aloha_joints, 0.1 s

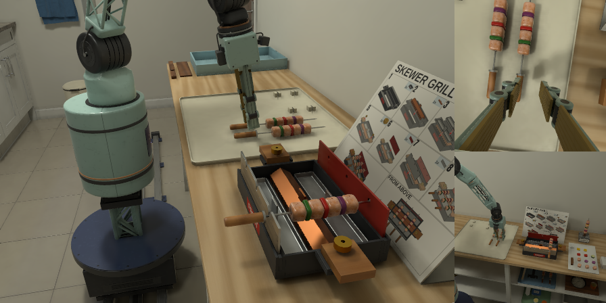R joints 50 22 129 17 24 -63, 446 -423 87, 16 0 -99, -3 -100 0, 40. Torso joints 16. Base. Camera 187 -1381 482, 17 88 -45, 98 -21 -3
[0.865, 0.388, 2.243, 0.299, 0.423, -1.100, 0.23, 0.016, 0.000, 0.000, 0.000]

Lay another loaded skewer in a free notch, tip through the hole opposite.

[0.866, 0.388, 2.243, 0.297, 0.420, -1.100, 0.23, 0.016, 0.001, 0.028, 0.000]
